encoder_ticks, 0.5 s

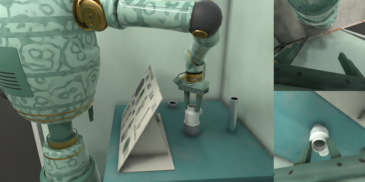R joints 19 88 -52 111 -125 69 -158, 289 -466 120, -1 0 -100, 24 97 0, 39. L joints -18 -1 -31 111 28 -115 67, 202 78 -4, 0 -1 -100, 0 100 -1, 110. Torso joints 453. Base. Camera -561 -718 537, 80 48 -36, 50 -86 -4
2267,3046,1458,3314,621,2833,252,39,1848,2041,1690,3314,2361,739,2812,110,453,0,0,2048

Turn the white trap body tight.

2244,3033,1470,3295,623,2819,759,29,1850,2038,1690,3313,2361,736,2813,110,453,0,0,2048
